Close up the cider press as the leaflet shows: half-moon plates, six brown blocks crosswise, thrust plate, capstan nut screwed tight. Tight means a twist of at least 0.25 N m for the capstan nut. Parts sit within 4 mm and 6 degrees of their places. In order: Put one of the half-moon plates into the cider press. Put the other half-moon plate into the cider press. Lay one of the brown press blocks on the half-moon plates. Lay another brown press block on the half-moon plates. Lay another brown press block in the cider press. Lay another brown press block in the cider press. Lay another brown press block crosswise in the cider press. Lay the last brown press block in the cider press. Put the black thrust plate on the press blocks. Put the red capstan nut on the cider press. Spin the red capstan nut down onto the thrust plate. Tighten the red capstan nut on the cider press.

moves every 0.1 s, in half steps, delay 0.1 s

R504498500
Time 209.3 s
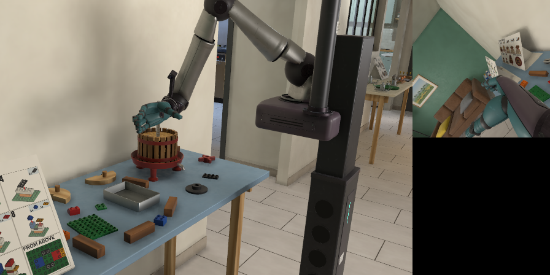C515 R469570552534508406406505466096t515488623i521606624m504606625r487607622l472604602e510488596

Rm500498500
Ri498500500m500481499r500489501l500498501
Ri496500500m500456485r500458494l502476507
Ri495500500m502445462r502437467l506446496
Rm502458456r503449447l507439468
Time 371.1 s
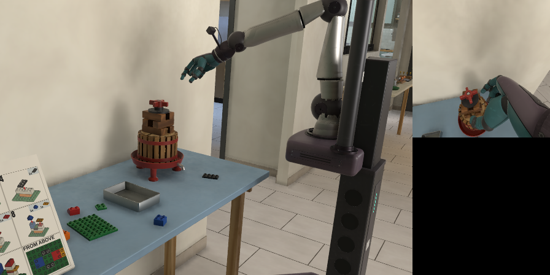C515 R485555659444576469451500587039t515510624i515585625m506543574r490540566l479539560e610484640

hold
hold
hold
hold
hold
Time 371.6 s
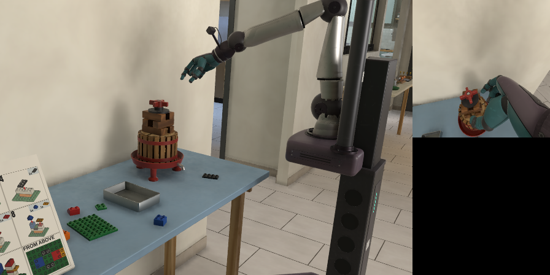C515 R484555659444576469451500587039t515510624i515585625m506543574r490540566l479539560e610484640

done
